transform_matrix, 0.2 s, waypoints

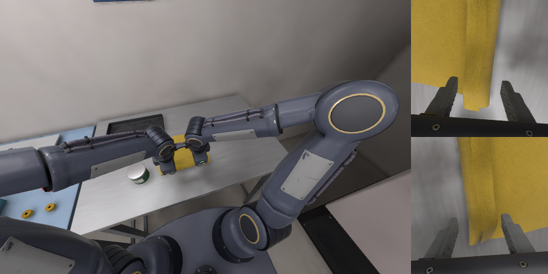R 358 -81 61, 20 0 -98, 98 1 20, 56. L 356 35 60, 21 0 -98, -98 -1 -21, 56. Base. Camera 46 -23 579, 61 -19 -77, -29 -96 0
right matrix: -0.009 0.979 0.205 0.358 1.000 0.008 0.005 -0.081 0.003 0.205 -0.979 0.061; gripper: 0.056
left matrix: 0.013 -0.977 0.211 0.356 -1.000 -0.013 0.002 0.035 0.001 -0.211 -0.977 0.060; gripper: 0.056
base: 0.000 0.000 0.000

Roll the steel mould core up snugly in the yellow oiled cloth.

right matrix: -0.009 0.949 0.316 0.359 1.000 0.010 -0.003 -0.081 -0.006 0.316 -0.949 0.050; gripper: 0.052
left matrix: 0.014 -0.948 0.319 0.357 -1.000 -0.010 0.013 0.037 -0.009 -0.319 -0.948 0.050; gripper: 0.052
